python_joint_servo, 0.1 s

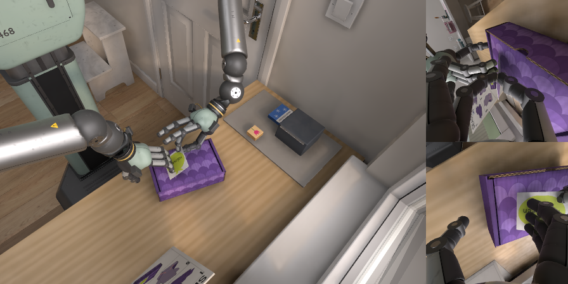R joints 82 18 -105 105 -55 -17 103, 458 59 857, 12 32 -94, 36 87 34, 93, tips 0 -56 145, 23 55 147, 0 54 147, -23 55 147. L joints 77 63 -117 99 -14 39 23, 467 165 886, 0 -88 -47, 37 44 -82, 0, tips 0 8 144, 23 -78 145, 0 -5 146, -23 -79 145. Torso joints 767. Base. Camera 848 -104 1608, -38 41 -83, 68 73 5
right.servo_j([1.425, 0.314, -1.826, 1.825, -0.965, -0.300, 1.802])
right.gripper.move(0.093)
right.move_thumb(0.000, -0.056, 0.145)
right.move_index(0.023, 0.055, 0.147)
right.move_middle(0.000, 0.054, 0.147)
right.move_ring(-0.023, 0.055, 0.147)
left.servo_j([1.351, 1.103, -2.044, 1.734, -0.236, 0.672, 0.396])
left.gripper.move(0.000)
left.move_thumb(0.000, 0.008, 0.144)
left.move_index(0.023, -0.078, 0.145)
left.move_middle(0.000, -0.005, 0.146)
left.move_ring(-0.023, -0.079, 0.145)
torso.move(0.767)
base.move(0.000, 0.000, 0.000)

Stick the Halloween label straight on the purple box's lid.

right.servo_j([1.404, 0.311, -1.834, 1.805, -0.941, -0.311, 1.776])
left.move_thumb(0.000, -0.003, 0.140)
left.move_middle(0.000, 0.013, 0.136)
